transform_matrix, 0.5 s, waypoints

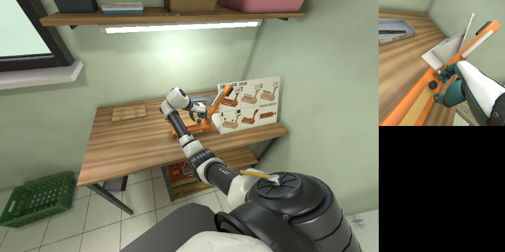R 513 -416 913, -5 -10 -99, -12 -99 11, 34, tips 15 23 125, 24 71 125, 6 72 126, -10 40 66, -22 39 59. Base. Head -34 45. Camera 77 -49 1449, 56 -39 -73, -56 -83 2
matrix: 0.992 -0.118 -0.047 0.513 -0.122 -0.987 -0.104 -0.416 -0.034 0.109 -0.994 0.913; gripper: 0.034; thumb: 0.015 0.023 0.125; index: 0.024 0.071 0.125; middle: 0.006 0.072 0.126; ring: -0.010 0.040 0.066; little: -0.022 0.039 0.059
base: 0.000 0.000 0.000
head: -0.595 0.787

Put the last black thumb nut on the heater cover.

matrix: 0.737 0.676 0.001 0.506 0.675 -0.735 -0.064 -0.398 -0.043 0.047 -0.998 0.913; gripper: 0.033; little: -0.021 0.039 0.059
head: -0.592 0.788
